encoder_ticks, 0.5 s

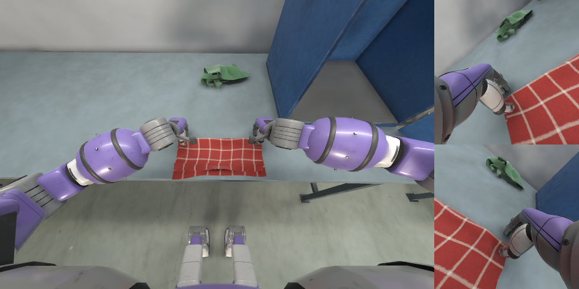R joints 71 54 -83 120 17 -69 79, 439 -162 815, 0 0 -100, 100 0 0, 31, tips 15 24 124, 21 70 125, 4 70 125, -12 70 122. L joints 48 43 -57 120 12 -77 64, 438 132 815, 0 0 -100, -100 -1 0, 31, tips 14 -24 124, 21 -70 126, 4 -70 125, -13 -71 122. Torso joints 455. Base. Head 0 62. Camera 139 0 1321, 47 0 -88, 0 -100 0
2850,2662,1102,3419,2244,1268,2951,31,15,24,124,21,70,125,4,70,125,-12,70,122,2597,2540,1405,3414,2179,1172,2771,31,14,-24,124,21,-70,126,4,-70,125,-13,-71,122,455,0,0,2048,2048,2754

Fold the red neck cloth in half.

2842,2666,1100,3431,2232,1263,2959,23,15,28,124,21,66,125,4,65,125,-12,64,122,2588,2546,1404,3426,2171,1170,2777,19,15,-31,125,21,-65,126,4,-65,125,-13,-66,122,454,0,0,2048,2048,2753
